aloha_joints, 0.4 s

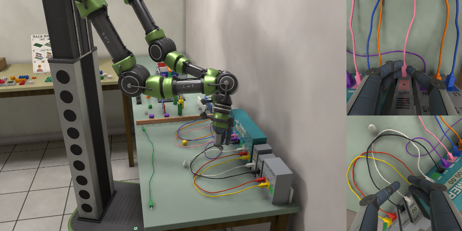R joints 2 19 79 -26 -104 -78, 581 -258 901, 8 23 -97, 32 92 24, 15, tips 0 -17 145, 12 15 147, -12 16 146. L joints -27 28 54 -28 -106 -51, 546 28 838, 0 -5 -100, -24 97 -5, 5, tips 0 12 145, 12 -10 146, -12 -11 147. Torso joints 726. Base. Camera 597 -1260 1508, -18 88 -44, 98 19 -2
[-0.477, 0.486, 0.936, -0.484, -1.854, -0.895, 0.04, 0.000, 0.012, 0.145, 0.012, -0.010, 0.146, -0.012, -0.011, 0.147, 0.043, 0.336, 1.374, -0.451, -1.821, -1.363, 0.12, 0.000, -0.017, 0.145, 0.012, 0.015, 0.147, -0.012, 0.016, 0.146, 0.726, 0.000, 0.000, 0.000]

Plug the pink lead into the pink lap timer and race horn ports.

[-0.454, 0.538, 0.851, -0.484, -1.821, -0.904, 0.00, 0.000, 0.005, 0.142, 0.012, -0.003, 0.143, -0.012, -0.004, 0.144, 0.044, 0.335, 1.374, -0.451, -1.821, -1.363, 0.13, 0.000, -0.017, 0.145, 0.012, 0.016, 0.147, -0.012, 0.016, 0.147, 0.726, 0.000, 0.000, 0.000]
